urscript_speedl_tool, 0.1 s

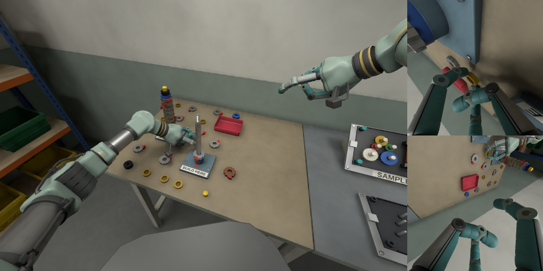R 268 241 442, -44 71 55, -44 -70 56, 65, tips 0 28 102, 41 23 147, -40 23 147. L -50 533 528, 70 67 24, -63 74 -22, 35, tips 0 -28 102, 22 -11 150, -22 -11 150. Base. Head -9 43. Camera 553, 0 68 73, 100 0 0

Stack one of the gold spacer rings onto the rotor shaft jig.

speedl(in_tool([0.000, 0.000, 0.000, 0.00, 0.00, 0.00]), a=5) # right
rq_move(138) # right
set_thumb([0.000, 0.000, 0.000]) # right
set_index([0.000, 0.000, 0.000]) # right
set_middle([0.000, 0.000, 0.000]) # right
speedl(in_tool([0.029, -0.141, -0.153, 0.00, 0.00, 0.00]), a=5) # left
rq_move(217) # left
set_thumb([0.000, 0.000, 0.000]) # left
set_index([0.000, 0.000, 0.000]) # left
set_middle([0.000, 0.000, 0.000]) # left
set_base([0.000, 0.000, 0.00])
set_head([0.00, 0.00])
